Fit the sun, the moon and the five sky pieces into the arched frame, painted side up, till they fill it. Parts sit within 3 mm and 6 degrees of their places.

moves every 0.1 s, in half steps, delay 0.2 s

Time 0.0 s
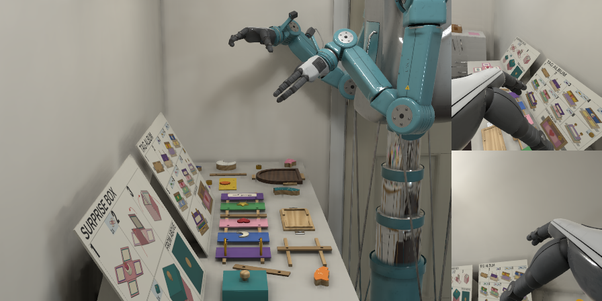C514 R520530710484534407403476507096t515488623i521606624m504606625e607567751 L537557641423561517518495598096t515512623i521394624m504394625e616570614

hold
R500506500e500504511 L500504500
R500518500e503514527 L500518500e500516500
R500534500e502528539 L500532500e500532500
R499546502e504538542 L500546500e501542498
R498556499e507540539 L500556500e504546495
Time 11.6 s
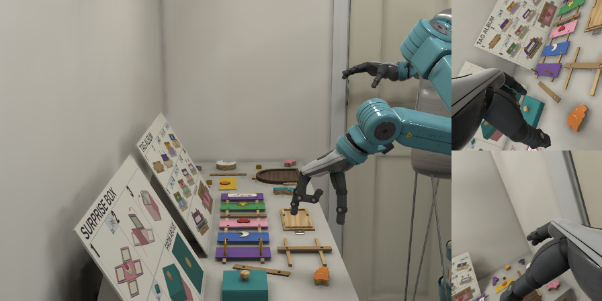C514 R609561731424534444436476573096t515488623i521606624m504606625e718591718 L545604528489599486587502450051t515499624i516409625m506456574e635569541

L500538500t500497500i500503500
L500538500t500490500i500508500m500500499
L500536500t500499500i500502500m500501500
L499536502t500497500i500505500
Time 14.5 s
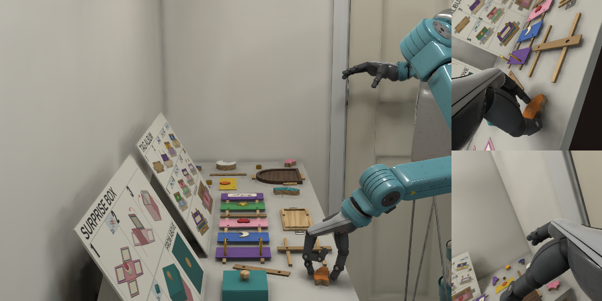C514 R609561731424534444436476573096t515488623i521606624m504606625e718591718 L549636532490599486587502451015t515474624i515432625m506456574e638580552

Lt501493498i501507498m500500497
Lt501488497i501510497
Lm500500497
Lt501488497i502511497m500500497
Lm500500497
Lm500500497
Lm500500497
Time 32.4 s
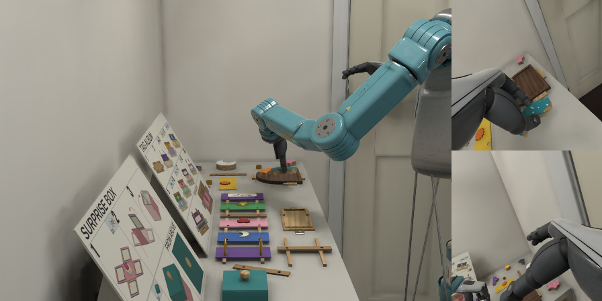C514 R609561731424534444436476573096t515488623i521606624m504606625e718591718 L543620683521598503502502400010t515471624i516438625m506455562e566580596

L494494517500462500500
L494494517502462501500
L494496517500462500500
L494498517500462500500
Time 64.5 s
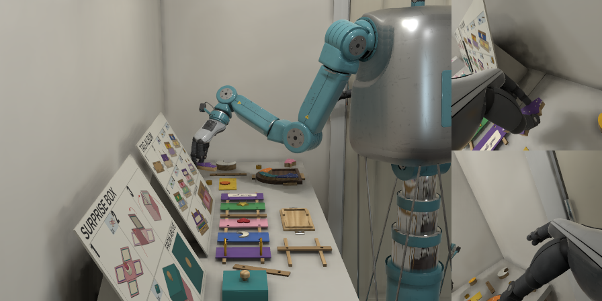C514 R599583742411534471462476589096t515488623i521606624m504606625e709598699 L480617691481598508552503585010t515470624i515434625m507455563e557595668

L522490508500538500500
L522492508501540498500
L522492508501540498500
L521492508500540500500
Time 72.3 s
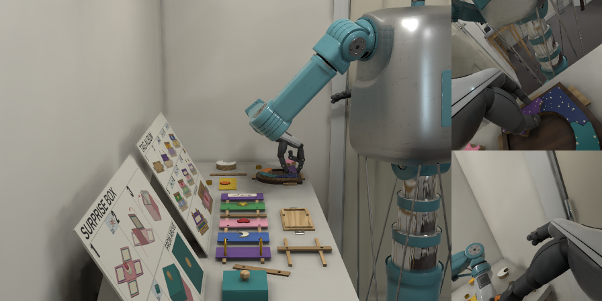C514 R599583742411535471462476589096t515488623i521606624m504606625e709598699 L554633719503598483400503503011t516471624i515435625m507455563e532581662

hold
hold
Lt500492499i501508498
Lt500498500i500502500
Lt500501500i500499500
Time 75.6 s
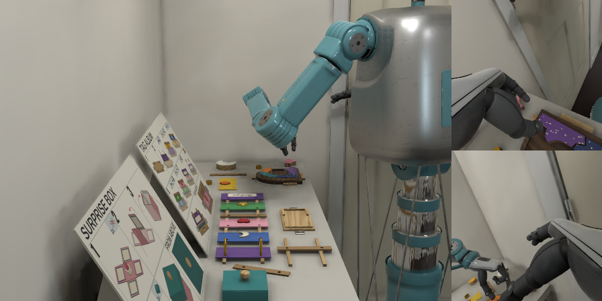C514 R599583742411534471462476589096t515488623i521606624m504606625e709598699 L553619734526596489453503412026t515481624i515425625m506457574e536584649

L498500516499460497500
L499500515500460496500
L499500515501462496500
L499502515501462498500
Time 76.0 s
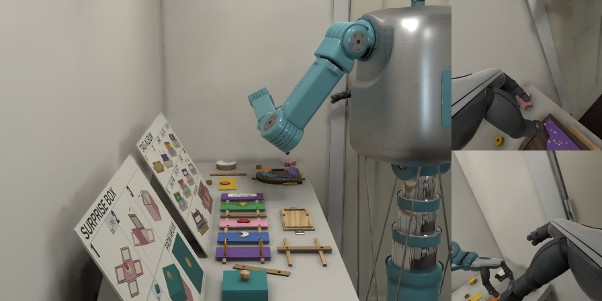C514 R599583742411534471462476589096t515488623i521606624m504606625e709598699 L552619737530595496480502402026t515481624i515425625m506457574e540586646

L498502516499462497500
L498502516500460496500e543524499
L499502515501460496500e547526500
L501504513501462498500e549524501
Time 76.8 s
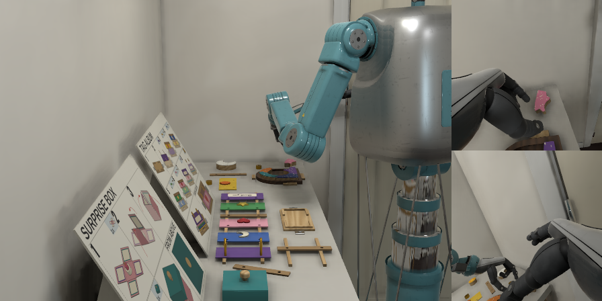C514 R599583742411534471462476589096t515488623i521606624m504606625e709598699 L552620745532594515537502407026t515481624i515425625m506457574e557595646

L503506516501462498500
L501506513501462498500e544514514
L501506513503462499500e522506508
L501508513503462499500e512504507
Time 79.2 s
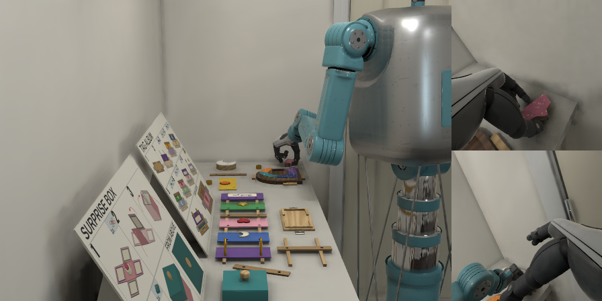C514 R599583742411535471462476589096t515488623i521606624m504606625e709598699 L554635757519591536586503448026t515481624i515425625m506457574e569599653

Lt500491500i500508500
Lt500488500i500512500
Lt500492500i500509500
Lt500496499i500504499
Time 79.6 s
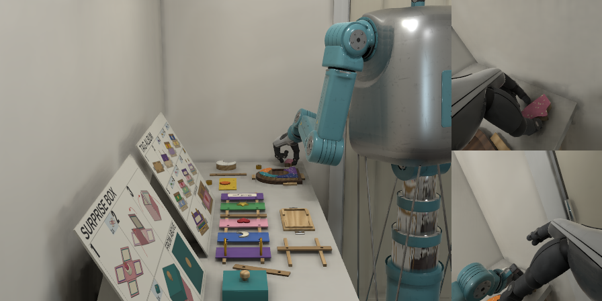C514 R599583742411534471462476589096t515488623i521606624m504606625e709598699 L554635757519591536586503448015t515474624i515432626m506457574e569599653

Lt501492498i501508498m500500497
Lt502488496i502512496
Lt501488497m500500497
Lt501487497i502513497m500500497
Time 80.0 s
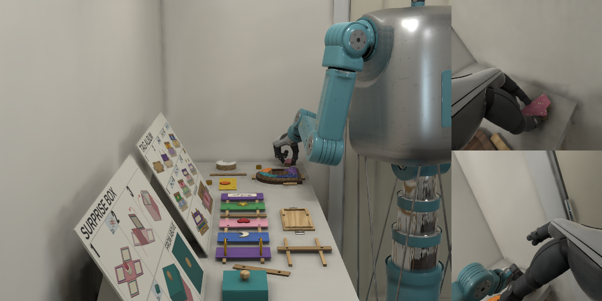C514 R599583742411534471462476589096t515488623i521606624m504606625e709598699 L554635757519591536586503448011t515472624i515434625m506457572e569599653

Lm500500497
Lm500500497
Li501513496m500500497
hold
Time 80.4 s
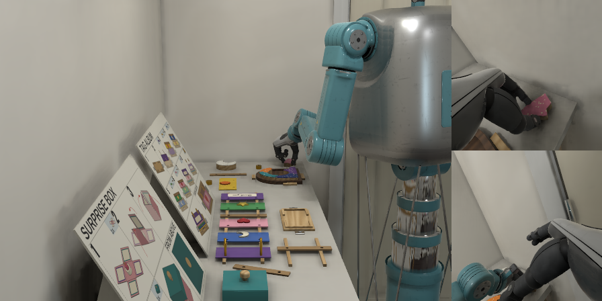C514 R599583742411534471462476589096t515488623i521606624m504606625e709598699 L554635757519591536586503448011t515471624i516434626m506457568e569599653

Lm500500497
L500490500
L499468497
L496450494500508500500m500499498
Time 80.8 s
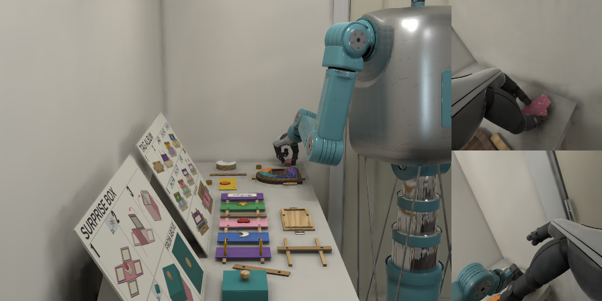C514 R599583742411534471462476589096t515488623i521606624m504606625e709598699 L554634757519591536586502448011t515472624i515434625m506457565e569599653

L490440488500520500500
L484444479500530500500
L484460475500536500500
L484476473500538500500
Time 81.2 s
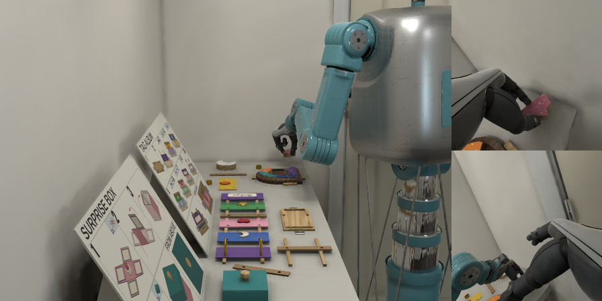C514 R599583742411534471462476589096t515488623i521606624m504606625e709598699 L552623754523591533578503438012t515472624i515434625m506456563e561597651

L483486472501538498500
L482492474501538498500
L482496474500538500500
L484500473498540499500
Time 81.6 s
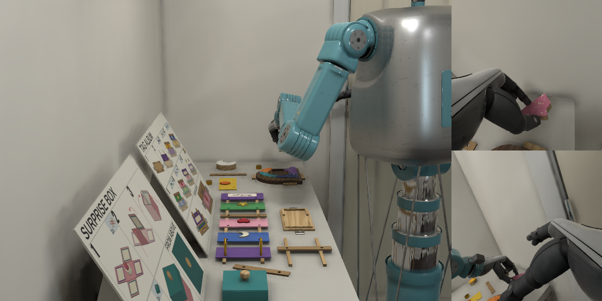C514 R599583742411534471462476589096t515488623i521606624m504606625e709598699 L549619747532591525555503417012t515472624i515434625m506456563e546590643

L484502473499540497500
L484504473501538498500
L484508473500538500500
L484512473500538500500
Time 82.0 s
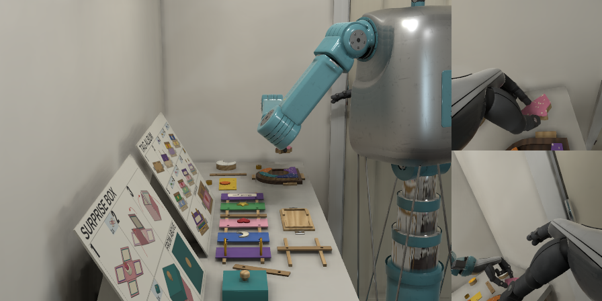C514 R599583742411534471462476589096t515488623i521606624m504606625e709598699 L546620742538591515533503405012t515472624i515434625m506456563e533579639

L484516473499538497500
L486520475501534498500
L489526479500530500500
L494528483500524500500
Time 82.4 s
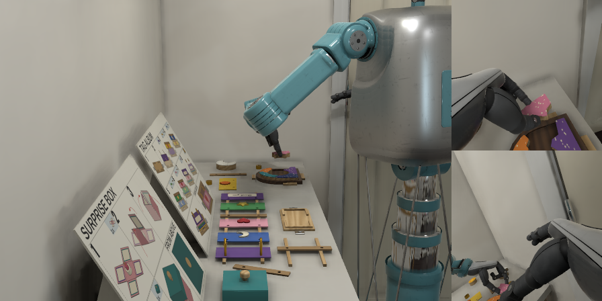C514 R599583742411534471462476589096t515488623i521606624m504606625e709598699 L543623736541591505506503400012t515472624i515434625m506456563e526571638

L496528488500516500500
L498522495500508500500
L500512500
hold
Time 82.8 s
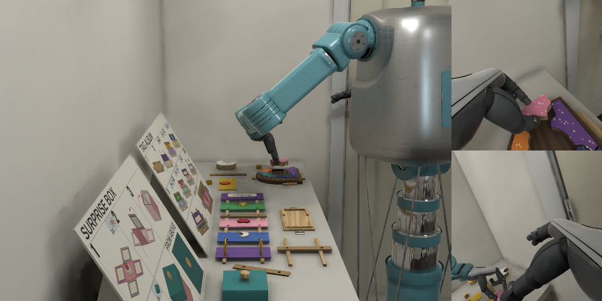C514 R599583742411535471462476589096t515488623i521606624m504606625e709598699 L542629733541591500493503400012t515472624i515434625m506456563e526572640

hold
hold
L501500498498502499500
L501502498496504499500
L501506498497506497500
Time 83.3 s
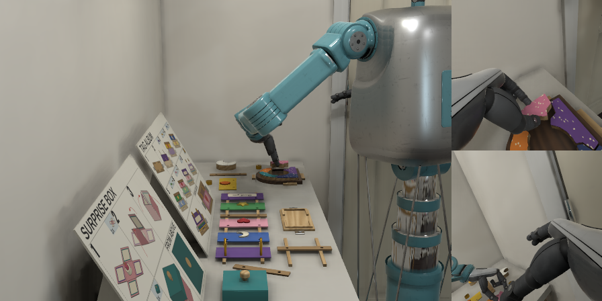C514 R599583742411534471462476589096t515488623i521606624m504606625e709598699 L542629733541591499493502400012t515472624i515434625m506456563e526572640

L501510498
L501510498500506500500
L501508496500514500500
L500506496500518500500
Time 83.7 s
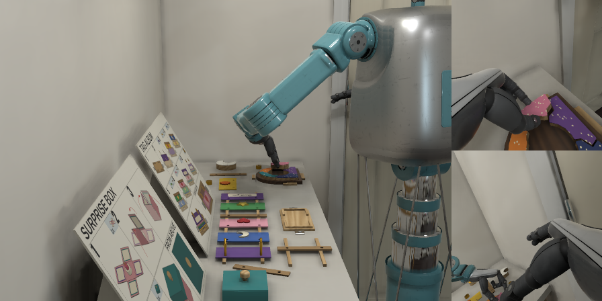C514 R599583742411534471462476589096t515488623i521606624m504606625e709598699 L542631732542591496489501401012t515472624i515434625m506456563e526573641

L500508496500514500500
L501508498
L502508501
L500508504500502500500
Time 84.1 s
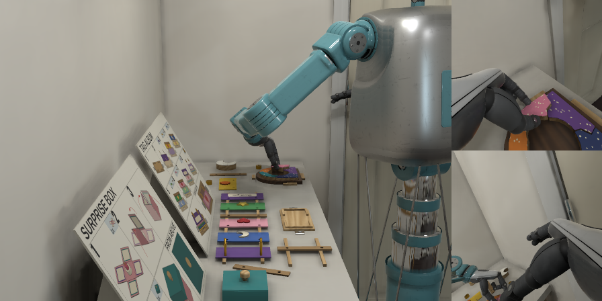C514 R599583742411534471462476589096t515488623i521606624m504606625e709598699 L542633732542591492480501402012t515472624i515434625m506456563e526574644

hold
hold
hold
Lt500490498i501509498
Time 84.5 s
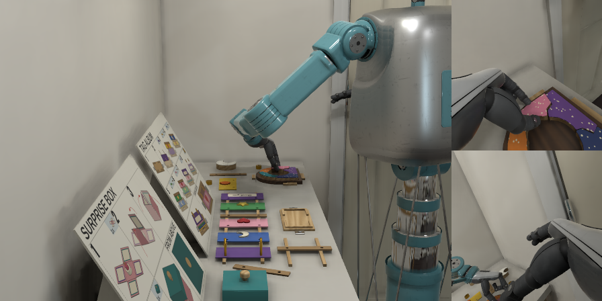C514 R599583742411534471462476589096t515488623i521606624m504606625e709598699 L542633732542591492479501402012t515472624i515434625m506456563e527574645

L500502500t500497499i500503499
Lt500501500i500499500
Li500499500
Lt500501500i500498500
L500500500t500502500i500497500
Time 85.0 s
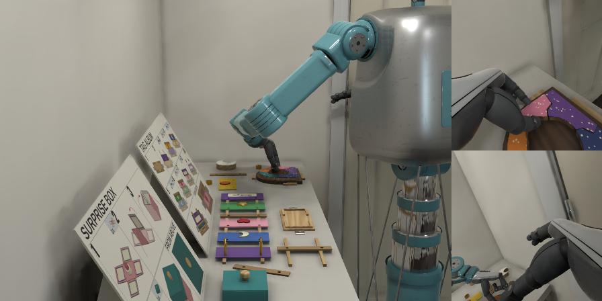C514 R599583742411534471462476589096t515488623i521606624m504606625e709598699 L542634732542591492479501402014t515474625i515433625m506456563e527574645

Lt500506500i500494500m500500502
Li500494500m500501506
Lt500503500m500502507
Lt501501500i500499500m500501507
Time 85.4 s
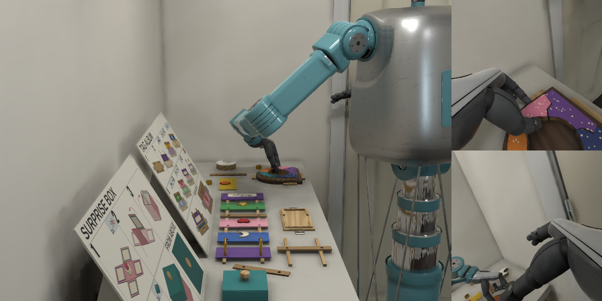C514 R599583742411534471462476589096t515488623i521606624m504606625e709598699 L542634732542591492479501402021t514478625i515428625m506456565e527574645

L500496500t501500500i500501500m500500505
L500478500m500499504
L496456500500496500500
L483444504500486500500
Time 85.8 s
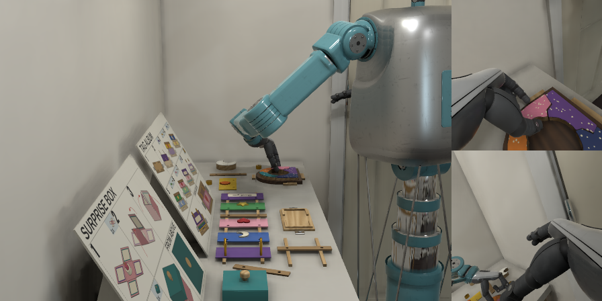C514 R599583742411534471462476589096t515488623i521606624m504606625e709598699 L542630732542591492479501402022t515479625i515427625m506457573e526574644

L474442507501474498500t500503500i500497500
L467454509501464498500t500508500i500492500
L462470509501462498500t500514500i500487500
L460482509501460496500t500517500i500484500
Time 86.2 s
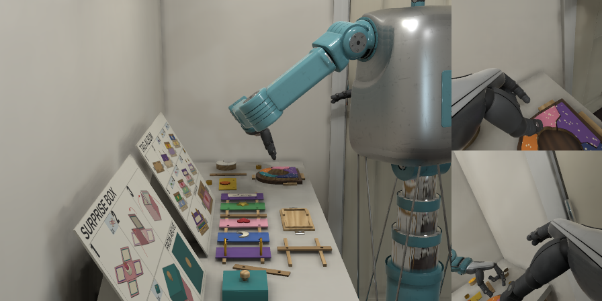C514 R599583742411534471462476589096t515488623i521606624m504606625e709598699 L538621734543590499496501400027t515482625i515424625m506457574e523568640

L462488509501460496500t500517500i500484500e494482483
L462490511501460496500
L462494509501462498500
L462496509501460498500
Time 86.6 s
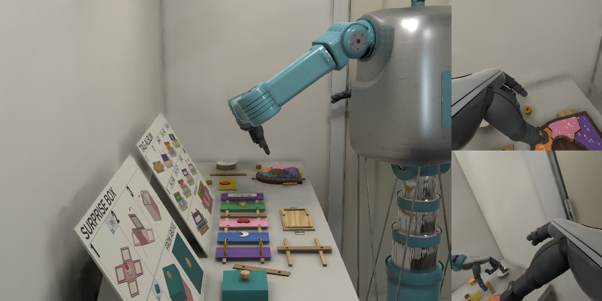C514 R599583742411534471462476589096t515488623i521606624m504606625e709598699 L529617736543589513525502403056t515502625i515405625m506456574e522564636

L462498509501460498500
L464500510503460499500
L464500510503460499500
L464502510503460499500
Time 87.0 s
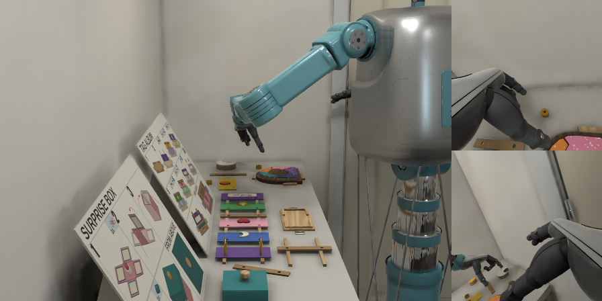C514 R599583742411535471462476589096t515488623i521606624m504606625e709598699 L520617739538588527555502416058t515503625i515404625m506456574e524566634

L464504510503460499500
L464504510503460499500
L464504510503460499500
L464506510503460499500
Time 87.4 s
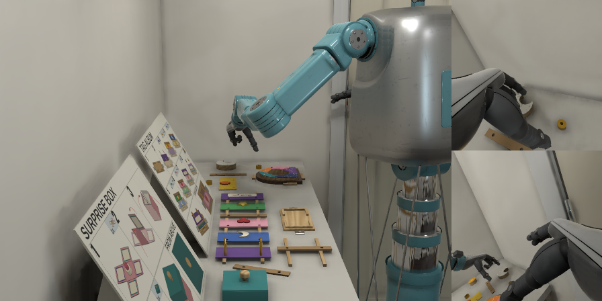C514 R599583742411535471462476589096t515488623i521606624m504606625e709598699 L513617742531587537574502433058t515503625i515404625m506456574e530574635

L464508510503460499500
L466510511502462501500
L466512511502462501500
L471514510502464501500
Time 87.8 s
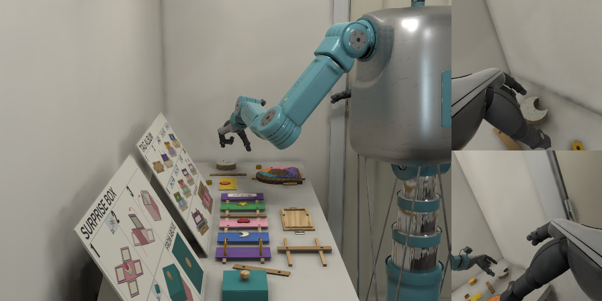C514 R599583742411535471462476589096t515488623i521606624m504606625e709598699 L504619745518586547592502460058t515503625i515404625m506456574e537583641

L475516510500468500500
L480516508500476500500
L485516505502484501500
L493512502
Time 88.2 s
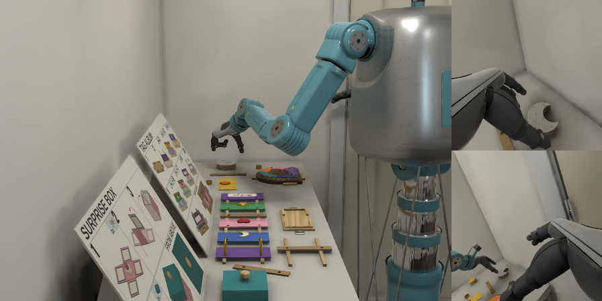C514 R599583742411535471462476589096t515488623i521606624m504606625e709598699 L499622747509586551598502480058t515503625i515404625m506456574e544589648

L497504501
hold
hold
L500510504
L501522509
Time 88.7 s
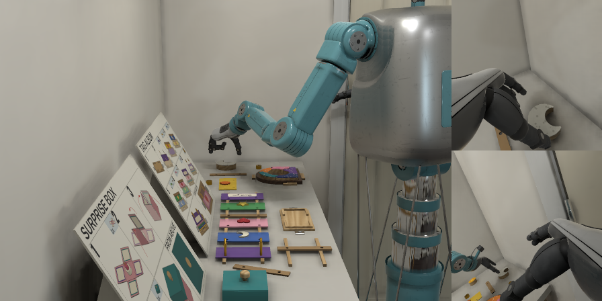C514 R599583742411534471462476589096t515488623i521606624m504606625e709598699 L498623747507586551598502482058t515503625i515404625m506456574e545590649

L503532516
L503534520
L504532518
L500528511
